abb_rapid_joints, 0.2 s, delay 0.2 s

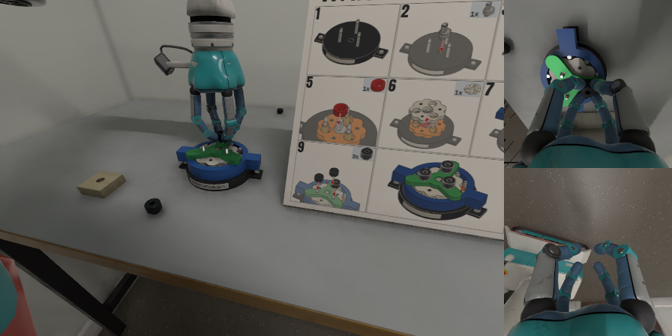R joints -12 51 -101 75 -41 -32 -24, -154 -412 451, -1 0 -100, -89 45 1, 30, tips 0 -22 123, 21 0 123, 0 22 123, -21 0 123. L joints 62 69 -61 125 -96 88 133, 374 269 886, 0 0 -100, 42 91 0, 14, tips 0 14 123, 14 0 123, 0 -14 123, -13 0 123. Torso joints 411. Base. Head 34 34. Camera 150 50 1020, 68 47 -57, 56 -83 0
T_ROB_R: MoveAbsJ [-11.8,50.8,-100.6,74.8,-41.1,-32.5,-23.7], vmax, fine, tool0;
T_ROB_R: g_MoveTo 30.0;
T_ROB_R: Set_thumb [0.0,-21.9,123.3];
T_ROB_R: Set_index [21.1,0.0,122.9];
T_ROB_R: Set_middle [0.0,21.5,123.0];
T_ROB_R: Set_ring [-21.1,0.0,122.9];
T_ROB_L: MoveAbsJ [61.8,68.9,-61.2,125.0,-96.4,87.8,133.3], vmax, fine, tool0;
T_ROB_L: g_MoveTo 14.0;
T_ROB_L: Set_thumb [0.0,13.7,123.0];
T_ROB_L: Set_index [14.2,0.0,122.5];
T_ROB_L: Set_middle [0.0,-13.7,123.0];
T_ROB_L: Set_ring [-13.2,0.0,122.8];
Set_torso [410.5];
Set_base [0.0,0.0,0.0];
Set_head [34.4,34.4];

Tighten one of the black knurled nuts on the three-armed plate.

T_ROB_R: MoveAbsJ [-11.9,50.5,-100.5,74.4,-41.2,-32.3,-23.5], vmax, fine, tool0;
T_ROB_R: Set_thumb [0.0,-22.0,123.3];
T_ROB_R: Set_index [21.4,0.0,123.3];
T_ROB_R: Set_middle [0.0,21.4,123.7];
T_ROB_R: Set_ring [-21.4,0.0,123.3];
T_ROB_L: MoveAbsJ [62.7,69.3,-62.4,124.9,-96.2,86.9,78.2], vmax, fine, tool0;
T_ROB_L: g_MoveTo 0.5;
T_ROB_L: Set_thumb [0.0,1.4,116.5];
T_ROB_L: Set_index [-1.8,0.0,113.9];
T_ROB_L: Set_middle [0.0,4.7,112.4];
T_ROB_L: Set_ring [4.2,0.0,112.3];
Set_torso [411.7];
Set_head [34.3,34.4];
